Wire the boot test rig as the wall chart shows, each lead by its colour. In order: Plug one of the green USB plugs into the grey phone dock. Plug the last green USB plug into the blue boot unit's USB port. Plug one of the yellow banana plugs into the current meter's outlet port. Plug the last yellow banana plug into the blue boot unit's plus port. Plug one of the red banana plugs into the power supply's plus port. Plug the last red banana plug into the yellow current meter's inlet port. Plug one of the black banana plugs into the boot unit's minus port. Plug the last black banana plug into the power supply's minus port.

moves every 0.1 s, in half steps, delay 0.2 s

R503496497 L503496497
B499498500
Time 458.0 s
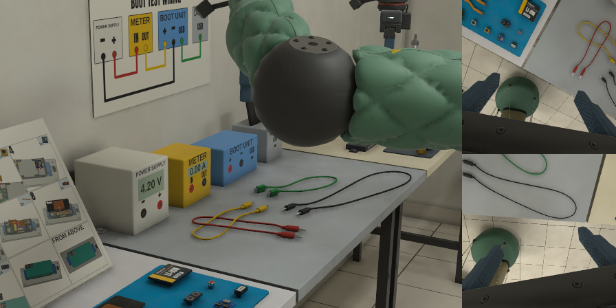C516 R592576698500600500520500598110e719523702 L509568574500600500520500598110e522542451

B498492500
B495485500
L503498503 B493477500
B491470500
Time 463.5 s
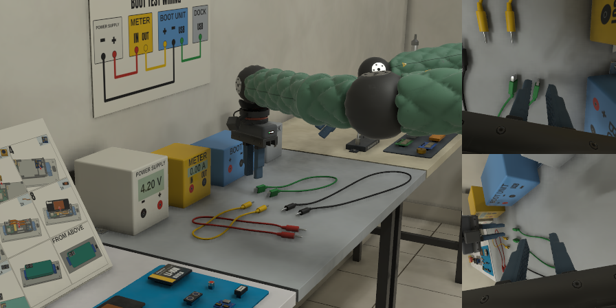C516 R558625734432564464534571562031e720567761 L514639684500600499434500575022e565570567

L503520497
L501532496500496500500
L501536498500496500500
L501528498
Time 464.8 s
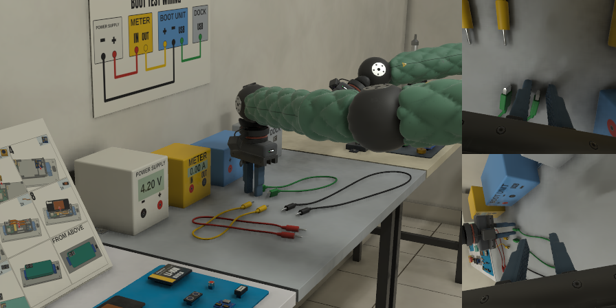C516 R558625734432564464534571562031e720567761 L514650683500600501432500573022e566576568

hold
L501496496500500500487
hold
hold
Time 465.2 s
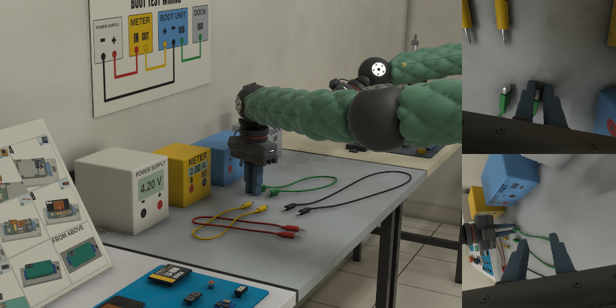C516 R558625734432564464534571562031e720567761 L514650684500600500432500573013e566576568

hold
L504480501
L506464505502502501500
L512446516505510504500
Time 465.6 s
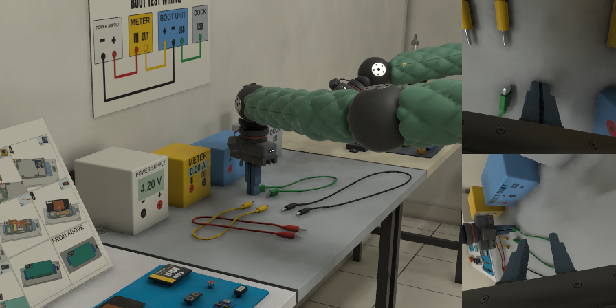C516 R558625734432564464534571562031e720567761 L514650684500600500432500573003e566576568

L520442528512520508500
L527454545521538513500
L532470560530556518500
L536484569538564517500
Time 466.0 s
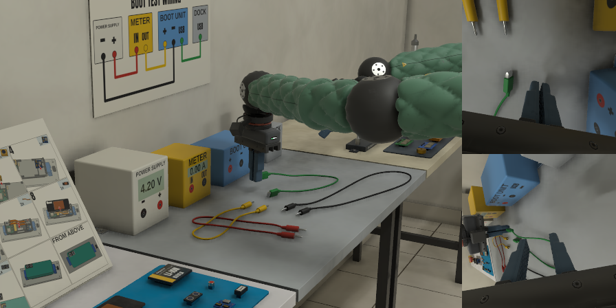C516 R558625734432564464534571562031e720566761 L516641687497600504437495578003e565571567

R500496497 L537488570542566513500
R495492488 L539490571543568509500
R487490478 L538490568544570504500
R475492462 L537490567544568499500
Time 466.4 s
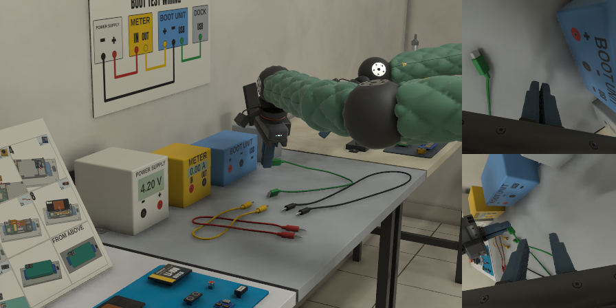C516 R558625734432564464534571562031e720567761 L523637702494595532479468592003e563574563

R463496451 L532492563541562493500
R459506456 L532492555535552491500
R464518468500502500500 L524492540526540491500
R477516480 L519494524517526493500
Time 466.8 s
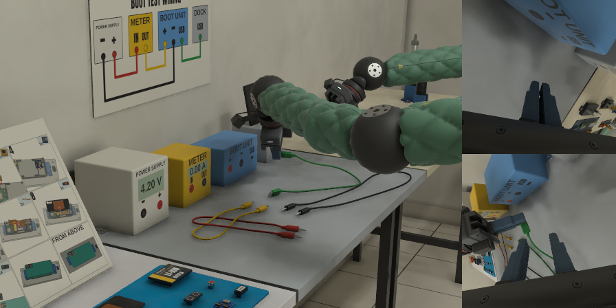C516 R552624727432564464534571562031e715573760 L530636717517581557521441578003e568586567

R486508488 L514494515511516496500
R495500493 L507494504506508500500
hold
hold
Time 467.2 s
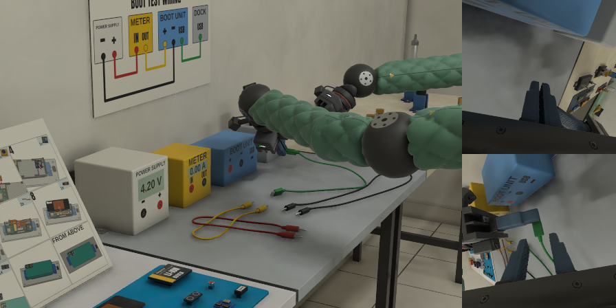C516 R546628723432564465535571561031e709579759 L534635724534571562533429562003e575590577

hold
R497502497
R488506495 L503494497
R480514490501498498500
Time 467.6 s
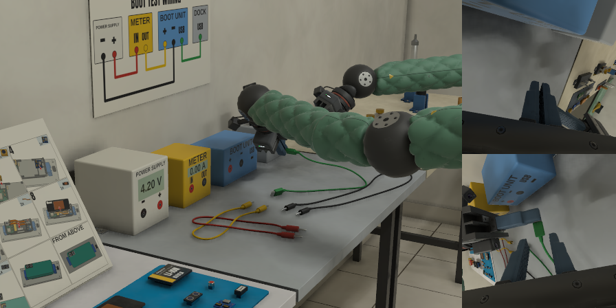C516 R546628722432564465535571562031e709580759 L534635724535570562534429561003e575590577

R475518486
R475518486
R482514490
R489510491502500501500
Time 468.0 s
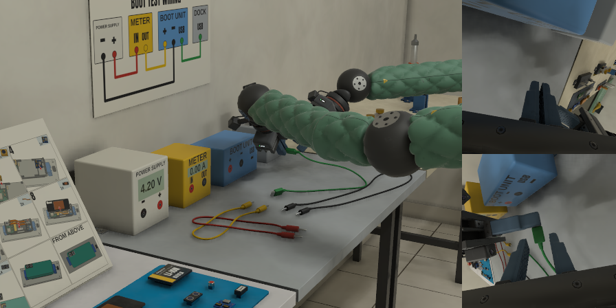C516 R542631721433565464534570562031e704584758 L534635724535570562534429562003e575590577

R495504493
R498500496
hold
hold
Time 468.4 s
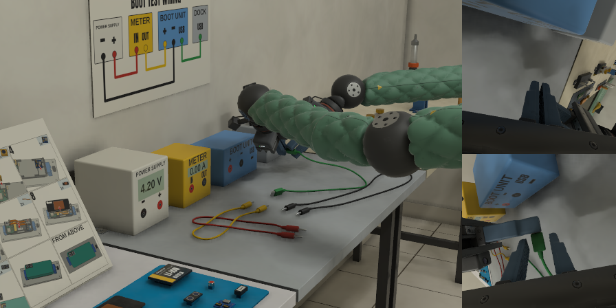C516 R539634719432564465534570563031e701588757 L534635724535570562534429561003e575590577

R501494498500500500469
hold
hold
hold
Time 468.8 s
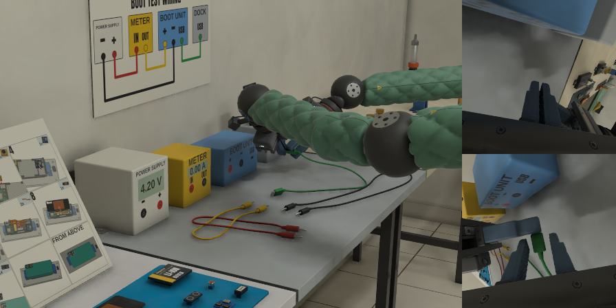C516 R538634719432564465534570562020e701588756 L534635724535570562534429562003e575590577

hold
hold
L503496497500500500514
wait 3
L499490492
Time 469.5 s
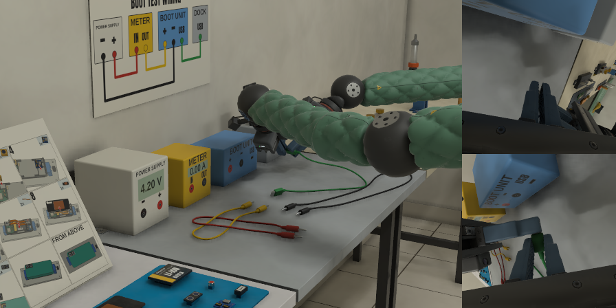C516 R538634719432565465534570562016e701588756 L534635724535570562534429562013e575590577

L495480482
L485470463496500502500
L473462437489500506500
R503498503504500498500 L465462413482498511505
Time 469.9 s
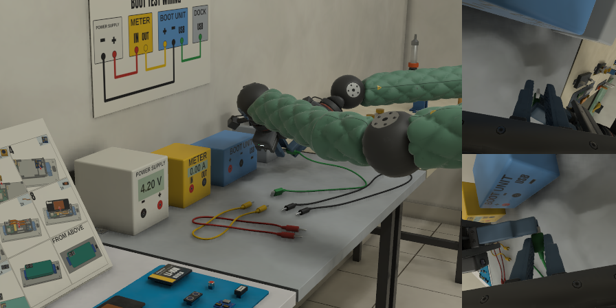C516 R538634719432564464534570562016e701588756 L533634723535570562534429562017e574589576

R504498511510500495500 L461470399474494514500
R505502531521500489500 L465482403468482515500
R508506555534500482500 L476488418465464512500e473462455
R512508574545502476500 L486492431465448509500e478462473
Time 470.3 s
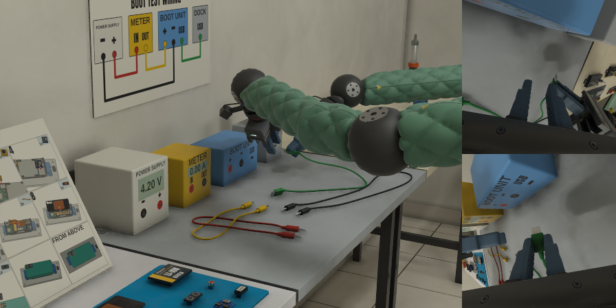C516 R539635720433567466535568565016e701587757 L526628706528580553537440571022e565583561

R513510586552502471500 L492496442465436507500
R511510587553502470500 L495498451468430504500
R510510583552502471500 L497500452466428499500
R502508571544500477500 L497498452467430495500
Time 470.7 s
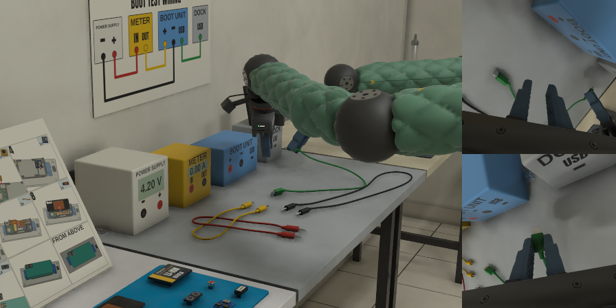C516 R541637736446583490544539581016e696585757 L522627691506593536511463592022e558574550

R491510559531500482500 L497498455471434491500
R484510539519502490500 L496498459475442489500
R483506520 L498498466480454490500
R489500506503500500500 L500496476485466492500
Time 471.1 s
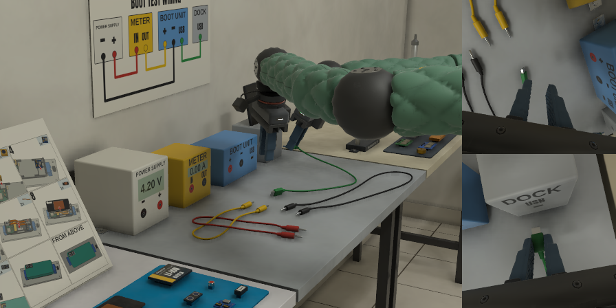C516 R540640752461591517548504587016e688585756 L521627681495599513461486591022e557565551

L503496484491478495500
R501496498 L502496489495488496500
hold
hold
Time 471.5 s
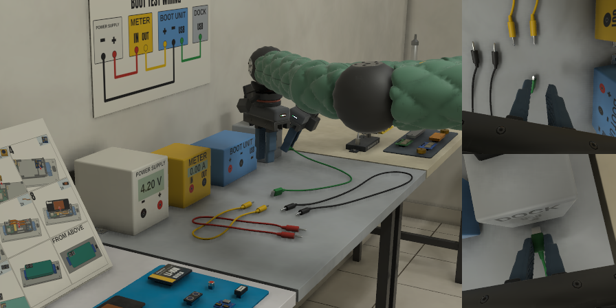C516 R538642754463591521549500587016e685586755 L520627676499600501438499578022e558564554

hold
R498494499
R496492502
R493492502
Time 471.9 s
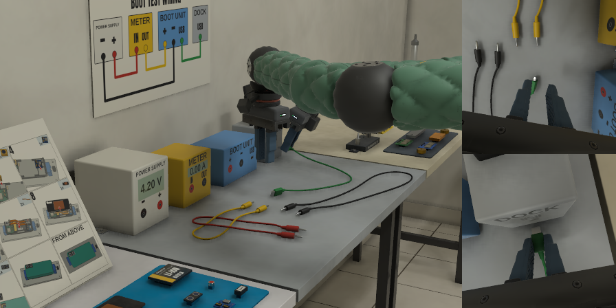C516 R538642755463591520549500587016e685586755 L520627676500600500436500577022e558564554

R493494502503500500500
R493494502
R492496503
R492496503
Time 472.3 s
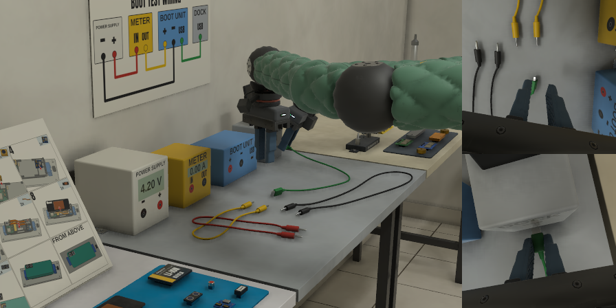C516 R536642755463590521549499587016e683586754 L520627676500600500436500577022e558564554

R492496503
R490496505
R488496505
R488496505
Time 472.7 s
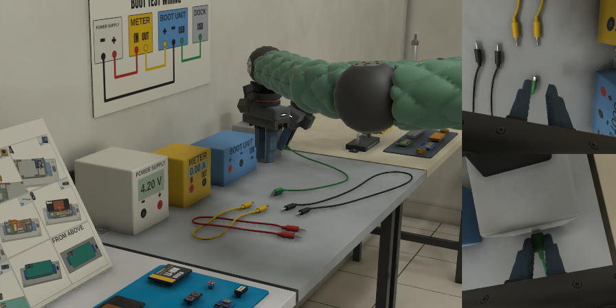C516 R535641756464591521549499587016e682587754 L520627676500600500436500577022e558564554

R488496505
R489496506
R489496506500500503500
hold
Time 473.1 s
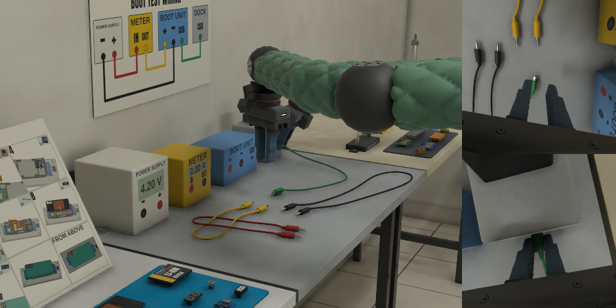C516 R534641757464591521549499587016e680587753 L520627676500600500436500577022e558564554

hold
R495496503 L504512501500496500500
R500496500 L511526502500492500500
R503496497 L517542505500488500500
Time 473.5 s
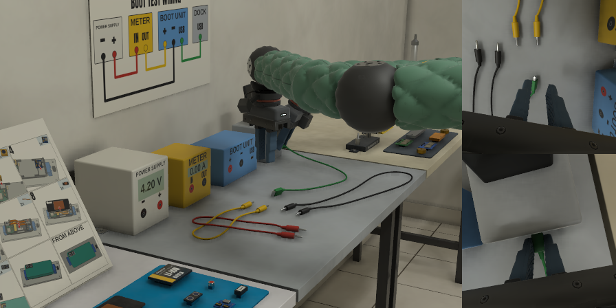C516 R534641757465591520549499587016e680588753 L520627676500600500436500577022e558564554

R503496497502500501514 L519548503502488501500
R504496495 L517540502502490501500
R504494495 L513520501500494500500
R508482494 L508508499
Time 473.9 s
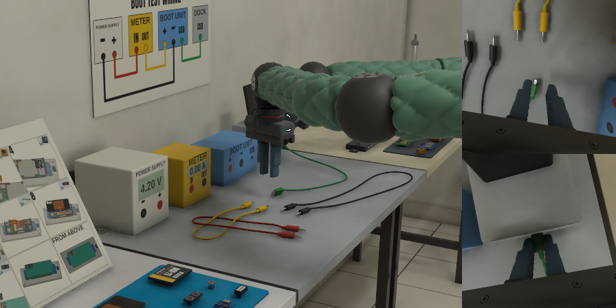C516 R534641757464591521549499587017e681587754 L523638677500600500430500571022e559569555

R515468489497500503500
R528454471486500509500 L503496497
R542448455471500517500
R553452440455500524500
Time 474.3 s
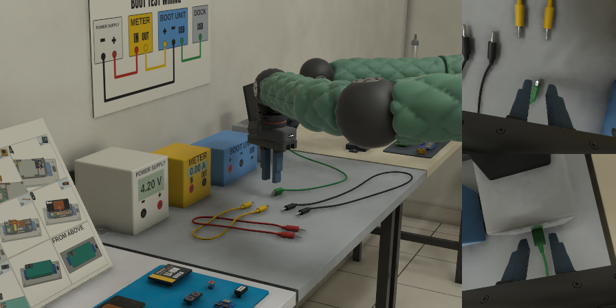C516 R536638755462590520549501587030e682586755 L524640678500600500429500570022e560570555

R555462431447498528500
R552468429444498531500
R548472433448500529500
R542478443455500524500
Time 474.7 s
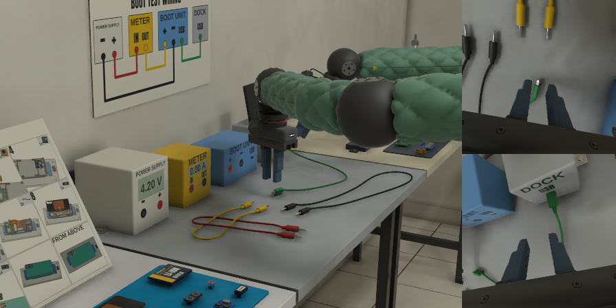C516 R547629742446584491545538581030e700579759 L524640677500600500429500570022e560570555

R534480455464500519500
R522486469475500513500
R513490482485500508500
hold
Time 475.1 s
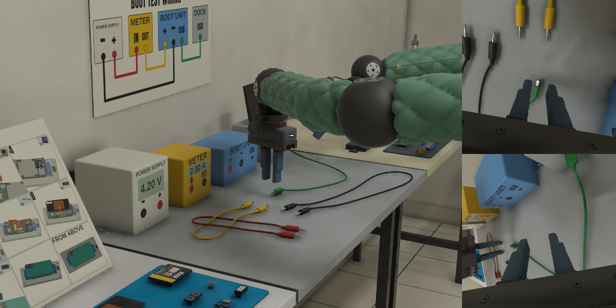C516 R554625731434568468537566565030e715571760 L524640677501600500429500570022e560571555

hold
hold
R503496497 L501502498
L501512498500498503500
L503524497
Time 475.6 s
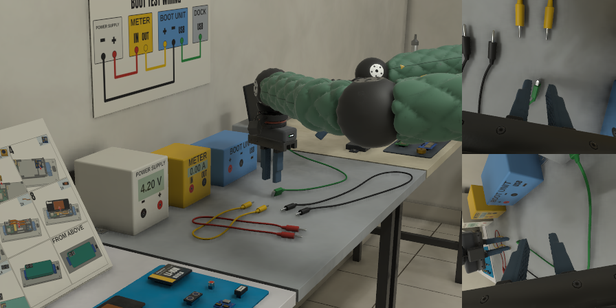C516 R555625730432565465535570562030e718569761 L524640678501600500429500570022e560571556

L503532497
L500532497
L501524498
L501514498
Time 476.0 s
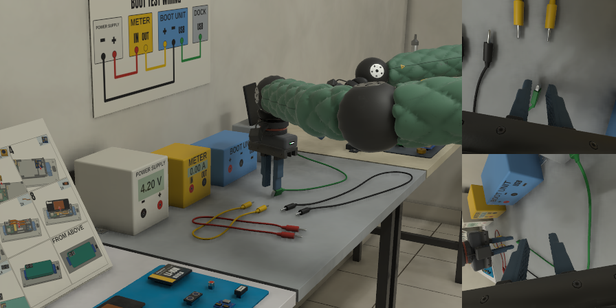C516 R555625730432565465535570562030e718569761 L524645677500600500428500570022e560573556

L503508497
L503502497
hold
L501496498500500500491
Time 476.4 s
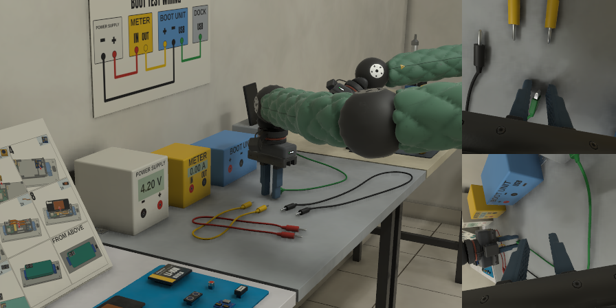C516 R555625730432565465535570562030e718569761 L524650677499600500428500570022e561575556

hold
hold
hold
L503496497500500500487
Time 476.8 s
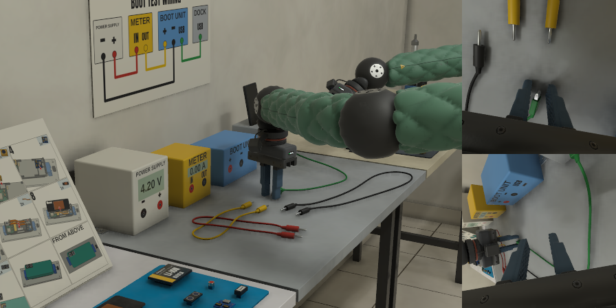C516 R555625730432565465535570562030e718569761 L524650678499600500428500570016e561576557

hold
hold
hold
L502482501
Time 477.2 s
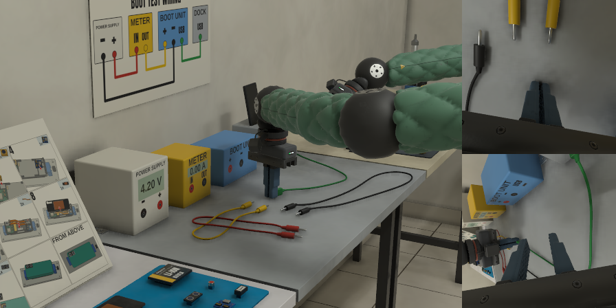C516 R555625730432565465535570562030e718569761 L524650677500600500428500570003e561576557

L502466507502502501500
L507448519506510505500
L509442532511522509500
L510450549519540514500
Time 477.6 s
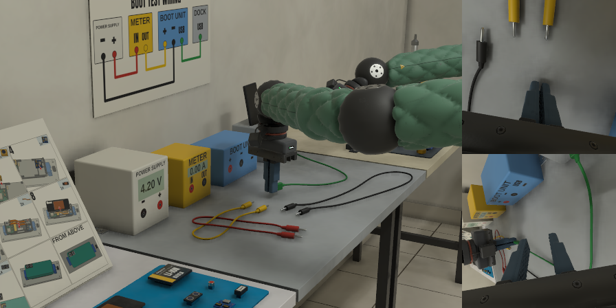C516 R555625730432565465535570562030e718569761 L524646679499600501429499571003e561574557

L514470563530556518500
L514484569537566519500
R498496496 L516488573541570514500
R495492488499500502500 L516490573543572509500
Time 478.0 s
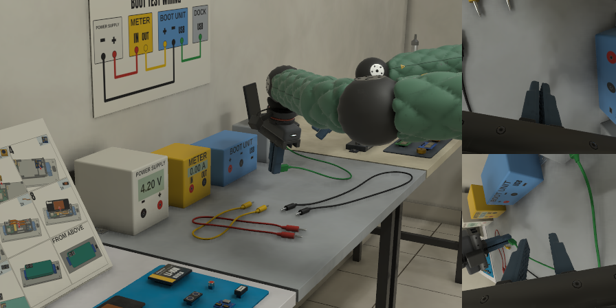C516 R555625730432565465535570562030e718569761 L527638691491598519457479588003e560570557

R489490477 L515488574546572506500
R476492463 L516490570544566499500
R464494453e450546493 L515490564539562495500
R460506457e444550491 L513492554534554492500
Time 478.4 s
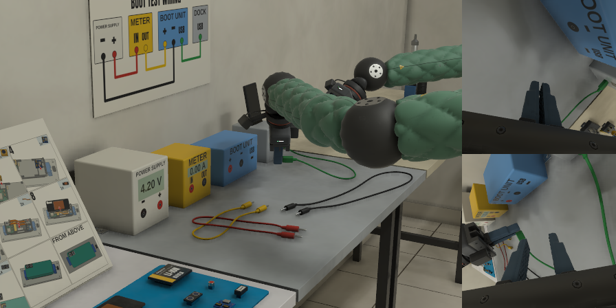C516 R553624727432564465535571562030e717570760 L530636707504587550506450586003e562579556

R464516466e448550489 L511492545528544493500
R476516479 L509494529518530495500
R486508488 L507494517511518496500
R495502493
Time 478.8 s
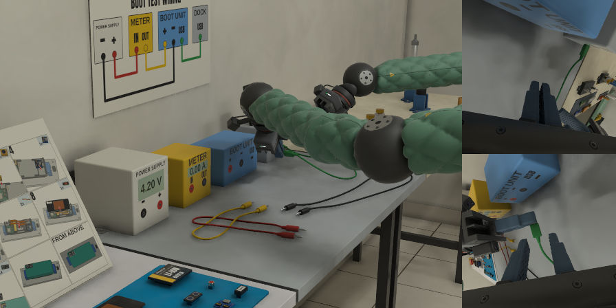C516 R545627719432564465535571562030e708578759 L532635718530573562531431566003e570589568

L504494498503502500500
hold
hold
hold
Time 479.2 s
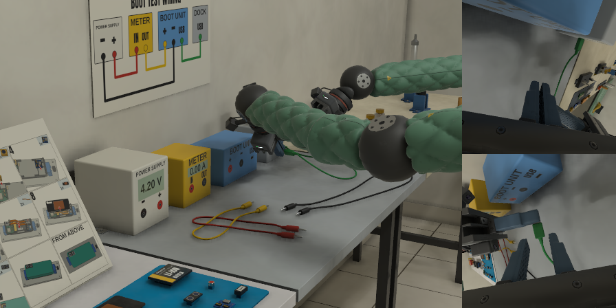C516 R544628718432564465534571562030e706580759 L532635720534570563534429561003e572590572

hold
R492504493500498500500
R484512488502496501500
R475520483
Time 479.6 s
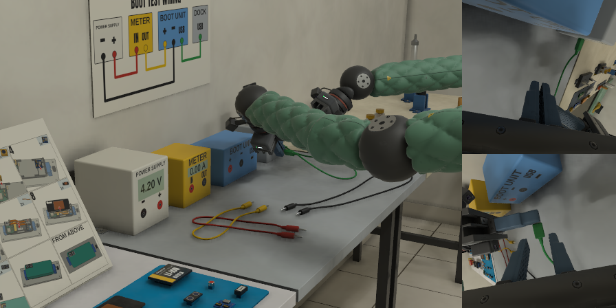C516 R544628719432564465534571562030e706580759 L532635720534570562534429561003e573590572

R472522483503498500500
R478518486503498500500
R488508489
R495500493
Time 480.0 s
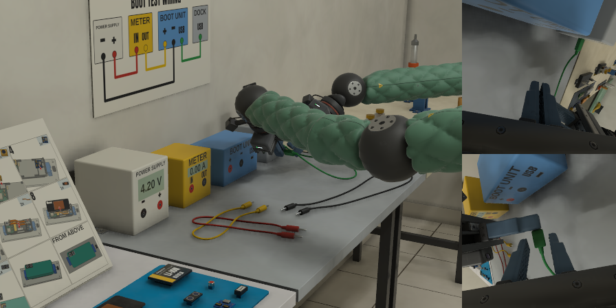C516 R538633716433564464533570563030e700586757 L532635720534570562534429562003e573590572

hold
hold
R501496498500500500470
hold
hold
